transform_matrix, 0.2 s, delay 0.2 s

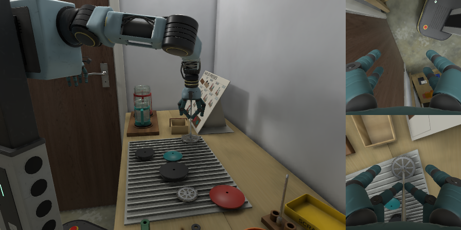R 418 -435 887, 8 2 -100, 26 -96 0, 78, tips 19 -47 131, 19 47 131, -19 9 129, -19 -8 129. L 383 203 999, 0 0 -100, -97 -26 0, 80, tips 19 48 131, 19 -48 131, -19 -48 131, -19 48 131. Base. Camera -470 -758 1201, 86 40 -32, 42 -91 -1
right matrix: 0.961 0.264 0.077 0.418 0.263 -0.965 0.021 -0.435 0.080 0.000 -0.997 0.887; gripper: 0.078; thumb: 0.019 -0.047 0.131; index: 0.019 0.047 0.131; middle: -0.019 0.009 0.129; ring: -0.019 -0.008 0.129
left matrix: 0.260 -0.966 0.001 0.383 -0.966 -0.260 0.003 0.203 -0.003 -0.002 -1.000 0.999; gripper: 0.080; thumb: 0.019 0.048 0.131; index: 0.019 -0.048 0.131; middle: -0.019 -0.048 0.131; ring: -0.019 0.048 0.131
base: 0.000 0.000 0.000

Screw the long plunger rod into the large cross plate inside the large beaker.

right matrix: 0.858 -0.510 0.066 0.417 -0.508 -0.860 -0.038 -0.449 0.076 -0.001 -0.997 0.885; middle: -0.019 -0.005 0.122; ring: -0.019 0.006 0.122
left matrix: 0.260 -0.966 0.000 0.383 -0.966 -0.260 0.004 0.203 -0.004 -0.001 -1.000 0.999
